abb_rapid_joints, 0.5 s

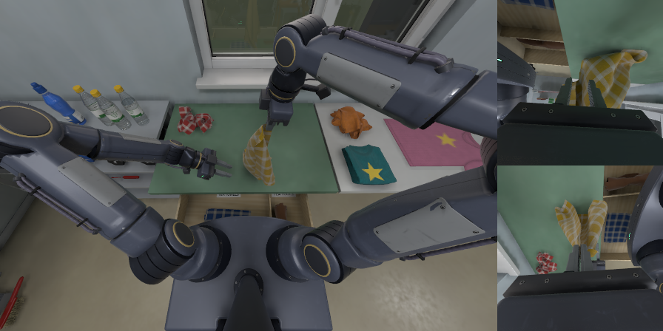R joints -23 11 15 96 -18 77 -49, 382 -60 1120, 13 11 -99, -99 0 -13, 2. L joints 34 35 26 125 33 34 -130, 358 83 878, 0 -80 -60, 100 0 0, 30. Torso joints 485. Base. Head 0 60. Camera 39 1 1481, 50 0 -87, 0 -100 0
T_ROB_R: MoveAbsJ [-23.1,10.7,15.3,95.6,-18.4,77.3,-49.0], vmax, fine, tool0;
T_ROB_R: g_MoveTo 2.4;
T_ROB_L: MoveAbsJ [33.5,34.9,25.8,124.7,32.8,34.2,-130.2], vmax, fine, tool0;
T_ROB_L: g_MoveTo 29.7;
Set_torso [484.6];
Set_base [0.0,0.0,0.0];
Set_head [0.0,60.2];

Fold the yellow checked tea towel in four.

T_ROB_R: MoveAbsJ [-24.0,9.9,15.9,97.4,-17.9,78.2,-47.2], vmax, fine, tool0;
T_ROB_R: g_MoveTo 0.0;
T_ROB_L: MoveAbsJ [32.8,35.3,25.7,126.0,32.8,31.9,-130.1], vmax, fine, tool0;
Set_base [-0.2,0.0,0.0];
